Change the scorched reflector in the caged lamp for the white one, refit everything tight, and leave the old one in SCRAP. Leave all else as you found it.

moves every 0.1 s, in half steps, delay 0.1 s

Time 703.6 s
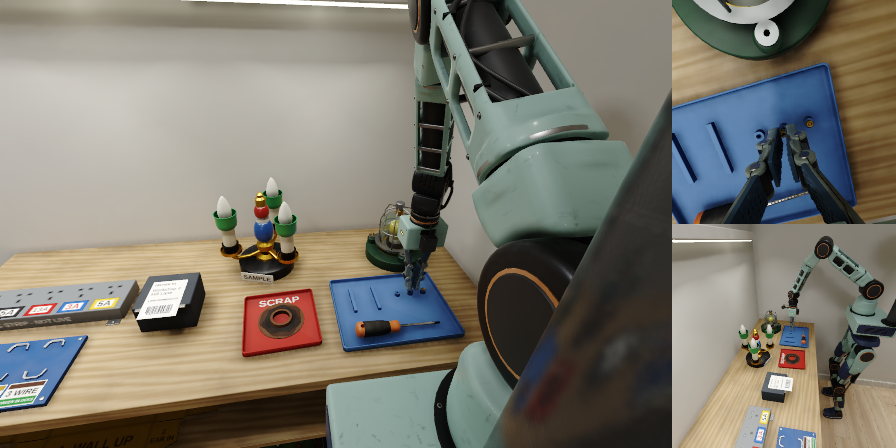C531 R551632406500600501599500517007e532487362

R499454566
R499450584
R498448587
R499458575
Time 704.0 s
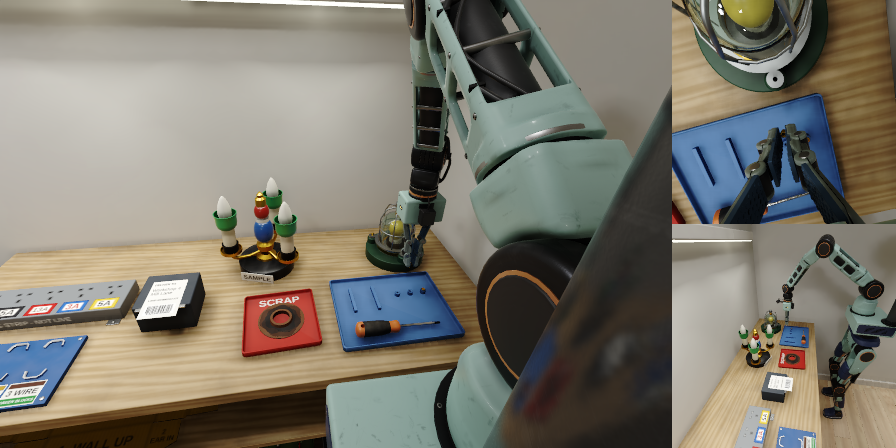C531 R550620421500600500599500517007e530488362

R499472560
R500494538
R500510520e499520512
R500514509e497514508
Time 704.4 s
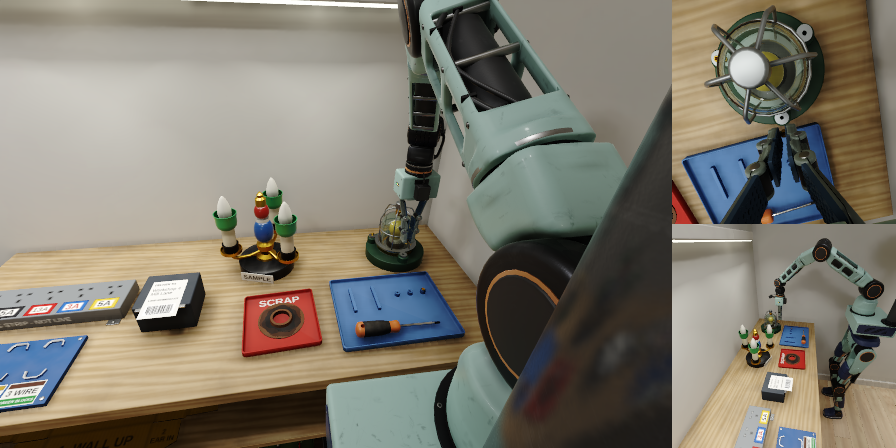C531 R550615432500600500599500517007e530492365

Re499506503
hold
R500500500
hold
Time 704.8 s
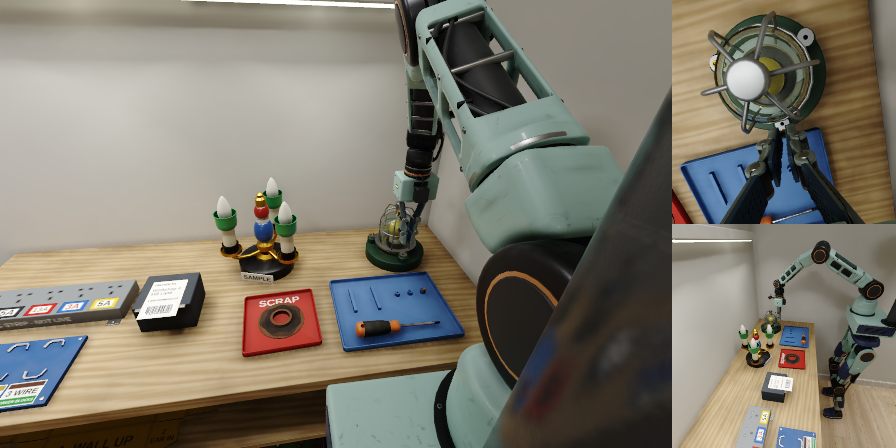C531 R550617433500600500599500517007e530493366

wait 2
R498504501
R497510499
R497512499
R497512499
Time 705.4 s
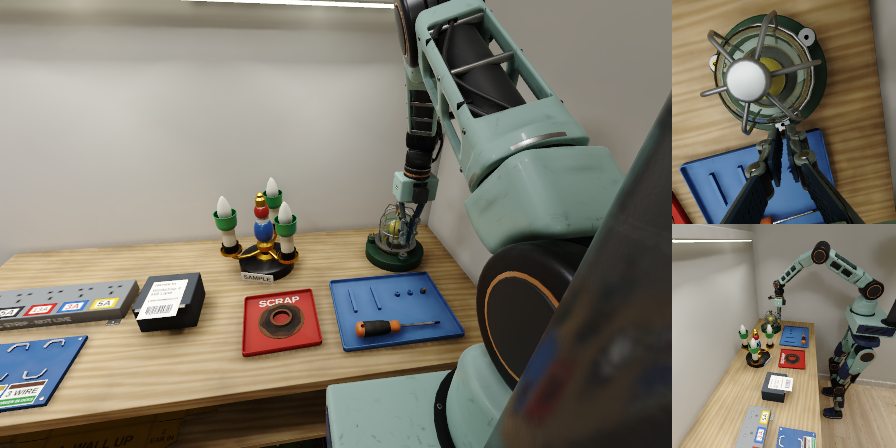C531 R550618433500600500599500517007e530494366

R498512501
R500512500
R500510500
R500510500
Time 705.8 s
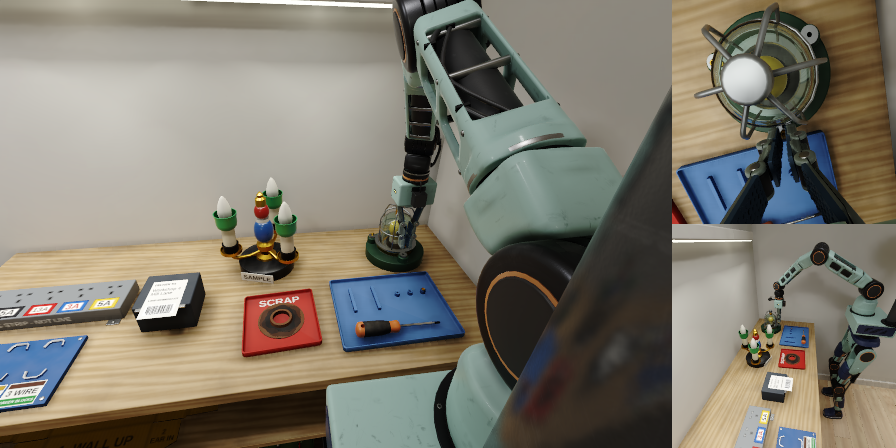C531 R549620433500600500599500517007e530496367

R500510500
R500512500
R500512500
R501510502
